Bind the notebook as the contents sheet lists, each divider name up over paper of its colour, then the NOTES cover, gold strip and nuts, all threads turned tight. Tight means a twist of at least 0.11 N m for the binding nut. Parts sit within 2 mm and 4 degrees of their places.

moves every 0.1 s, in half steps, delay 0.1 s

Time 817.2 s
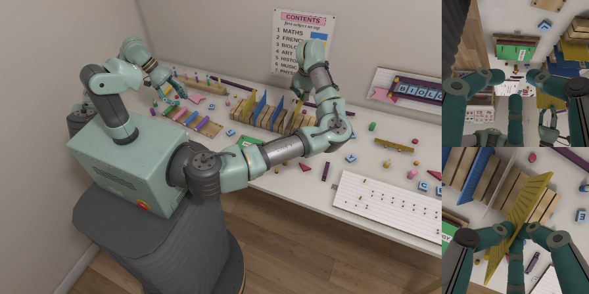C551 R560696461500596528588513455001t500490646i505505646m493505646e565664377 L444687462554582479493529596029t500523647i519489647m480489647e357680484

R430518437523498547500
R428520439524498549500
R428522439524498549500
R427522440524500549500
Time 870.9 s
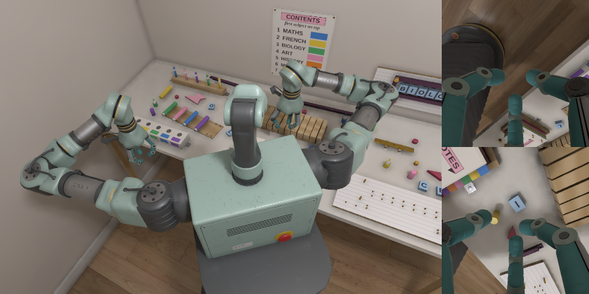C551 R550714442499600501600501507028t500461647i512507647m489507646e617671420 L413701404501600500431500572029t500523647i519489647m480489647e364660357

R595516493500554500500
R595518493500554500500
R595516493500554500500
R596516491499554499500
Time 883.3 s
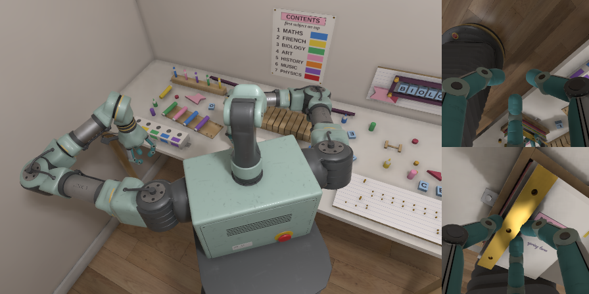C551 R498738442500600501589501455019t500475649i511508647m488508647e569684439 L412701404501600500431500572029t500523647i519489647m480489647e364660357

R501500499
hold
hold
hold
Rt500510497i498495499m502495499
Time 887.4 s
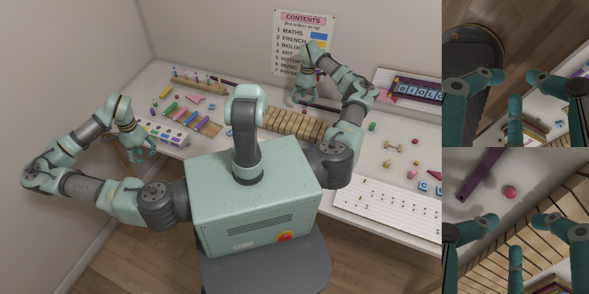C551 R574732496500600499476499403043t500470647i525515647m474515647e601676430 L413701404501600500431500572029t500523647i519489647m480489647e364660357

R524532513501512499500
hold
hold
hold
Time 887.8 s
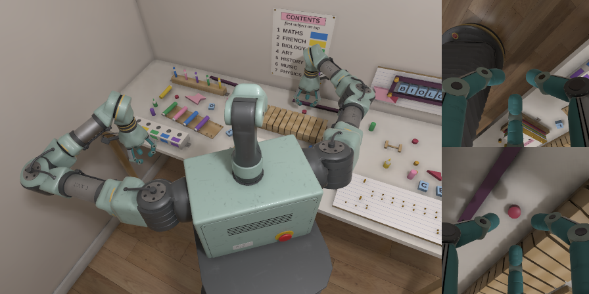C551 R577736498500600500471500404043t500470647i525515647m474515647e599677430 L413701404501600500431500572029t500523647i519489647m480489647e364660357

R501498499
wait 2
R499520499t500506500i496497500m504498500
R497542497i495497500m504497500
R496562496t500506500i495497500m504497500
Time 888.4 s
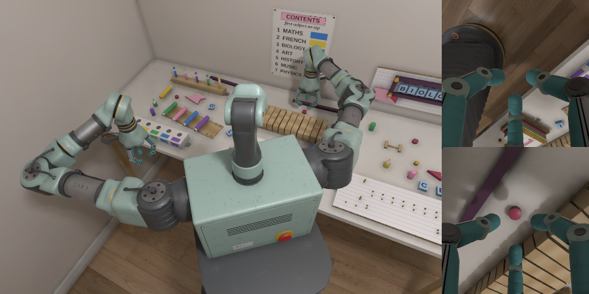C551 R577739498500600500471500404036t500475647i522513647m477514647e599679431 L413701404501600500431500572029t500523647i519489647m480489647e364660357

R497568497t500503499i498498499m502499499
R500560497t500506498i494496498m506496498
R500550497t500500499i499500500m502499500
R500530497
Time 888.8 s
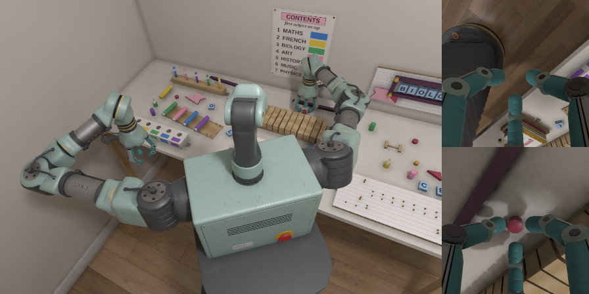C551 R577749498500600500471500404025t500480646i518510646m481511646e597684430 L413701404501600500431500572029t500523647i519489647m480489647e364660357

R500516497t500498501i502501501
R500504497
hold
hold
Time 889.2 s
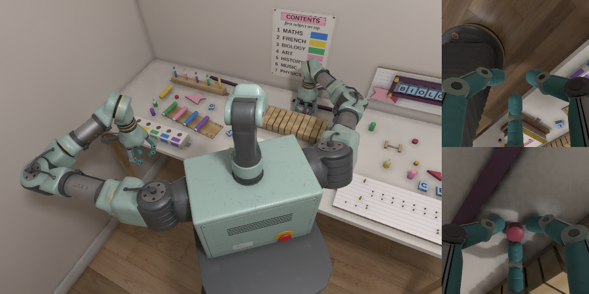C551 R577751498500600500471500404028t500478647i519511647m480511646e596685430 L413701404501600500431500572029t500523647i519489647m480489647e364660357

hold
hold
R499498496t500499500
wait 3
Rt500504500i496498500m503498500
Rt500505500i495498500m504498500
Rt500505500i495498500m504498500
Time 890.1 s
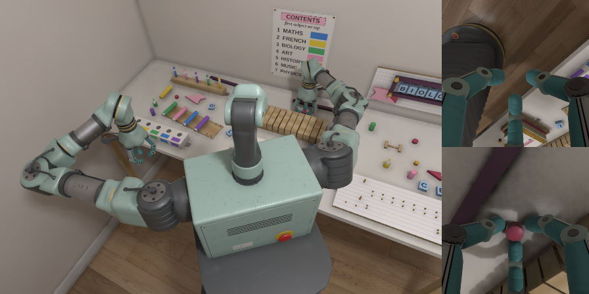C551 R577751498500600500471500404024t500480647i517510647m482510646e596685430 L413701404501600500431500572029t500523647i519489647m480489647e364660357

Rt500505500i495497500m504498500
Rt500505500i495497500m504498500
Rt500502499i497498499m503498499
Rt500506497i491495495m509495495
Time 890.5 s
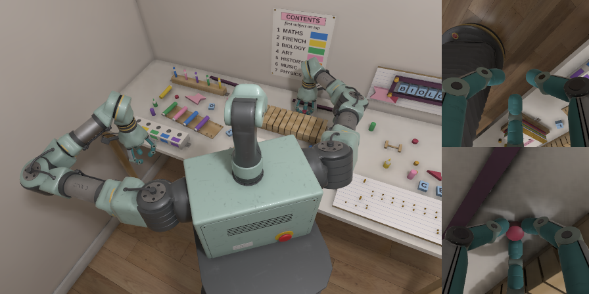C551 R577751498500600500471500404018t500483647i514508648m484509647e596685430 L413701404501600500431500572029t500523647i519489647m480489647e364660357

Rt500511494i485492491m515491491
R500496497t500513493i484491490m516491490
R500482497
R500462497t500512494
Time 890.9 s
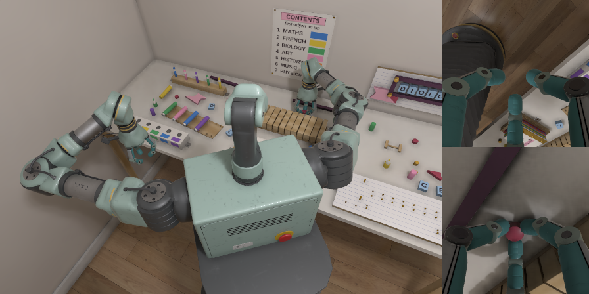C551 R577751498500600500471500404016t500484646i513508646m485509646e596685430 L413701404501600500431500572029t500523647i519489647m480489647e364660357

R499430496500498500500m515491491
R493402493500494500500
R476384484500482500500
R460380472500468500500
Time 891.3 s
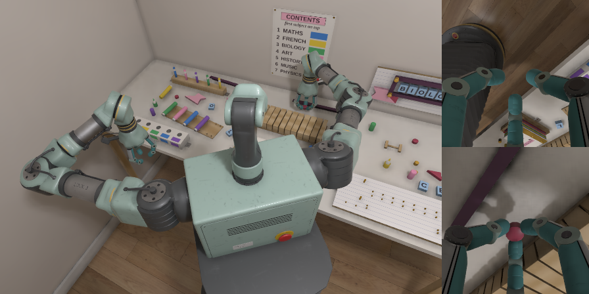C551 R576739497500600500474500404016t500484646i513508646m485509646e599678430 L413701404501600500431500572029t500523647i519489647m480489647e364660357

R443394463500456500500
R438412457500450500500
R432440454499446501500
R432462454499446501500e493488507
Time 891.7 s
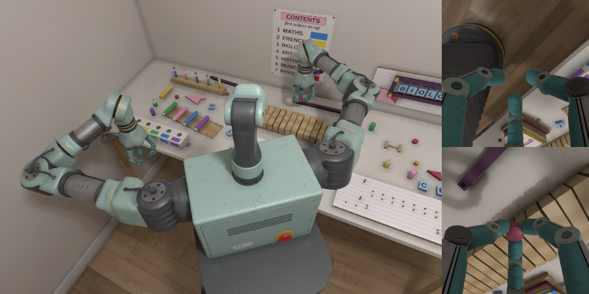C551 R567725492500600501498501400016t500484646i513508646m485509646e602671430 L413701404501600500431500572029t500523647i519489647m480489647e364660357

R431480456499446501500
R431490456500446500500
R431494456500446500500
R431496456500446500500
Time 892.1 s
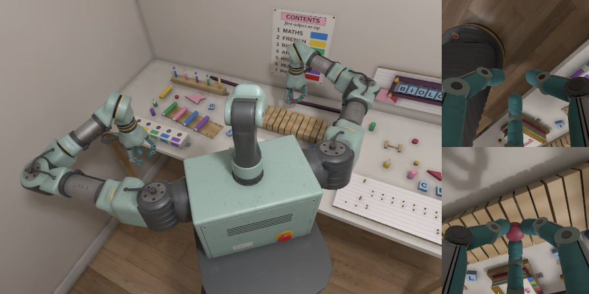C551 R556722486500600500526500403016t500484646i513508646m485509646e601670431 L413701404501600500431500572029t500523647i519489647m480489647e364660357

R431496456499446501500
R431498456499444501500
R431498456499444501500
R431498456499446501500
